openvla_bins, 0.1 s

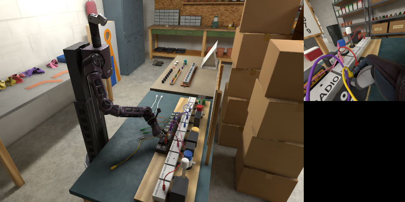R 93 223 1169, 78 59 23, -17 55 -82, 2, tips 14 28 104, 14 48 106, 6 38 53, -9 36 47, -18 35 42. Base. Camera 838, -2 -87 -50

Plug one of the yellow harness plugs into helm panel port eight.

128 128 128 128 128 128 0 128 128 128 128 128 128 128 128 128 128 128 128 128 128 128 128 128 128
